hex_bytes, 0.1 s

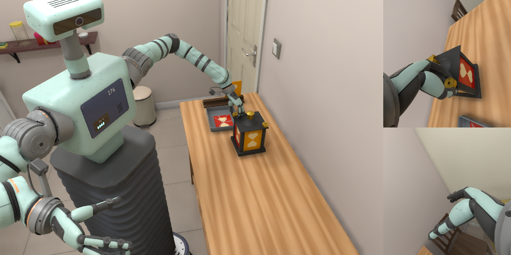R -150 427 269, 90 27 35, 36 0 -93, 81, tips 13 -10 103, 18 89 104, 3 90 105. L 166 833 1108, -1 100 2, -75 -1 66, 21, tips 14 -23 104, 21 -57 105, 6 -56 105. Base. Camera 1008, -4 63 77, 100 6 0

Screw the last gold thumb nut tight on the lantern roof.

8027FA7FE8008008000008008008008008008008008008008038077FD803806A66EB7800800800800800800800800800800800800
